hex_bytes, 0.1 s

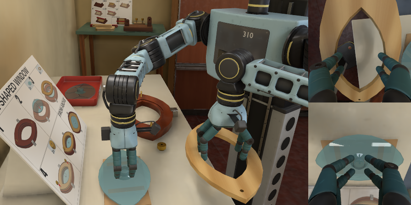R -65 453 599, 0 100 1, 18 1 -98, 22, tips 18 -19 131, 19 19 131, -19 19 131, -19 -19 131. L 180 386 589, 0 100 0, -100 0 -7, 80, tips 19 49 131, 19 -47 132, -19 -47 132, -19 49 132. Base. Camera 493, 1 40 92, 100 -3 0

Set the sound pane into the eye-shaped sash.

800800800800800800CC3800800800800800800800800800800800800800800800800800800000800800800800800800800800800800800800800800800
